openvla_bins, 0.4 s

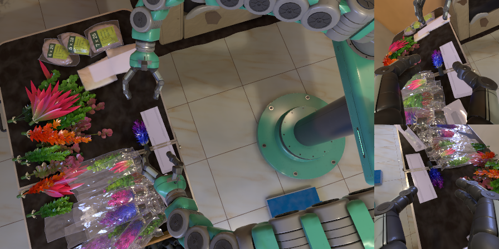R -150 -101 930, -13 89 43, -98 -3 -22, 72, tips 0 -45 146, 12 44 147, -12 44 147. L -90 100 870, -38 -66 65, 87 -2 49, 60, tips 0 39 145, 12 -38 146, -12 -39 146. Camera 1028, 0 -20 -98

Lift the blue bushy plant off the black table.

124 176 153 128 127 126 145 128 128 128 128 128 128 128 128 128 129 130 126 127 127 133 122 128 128 128 128 128 128 128 128 128
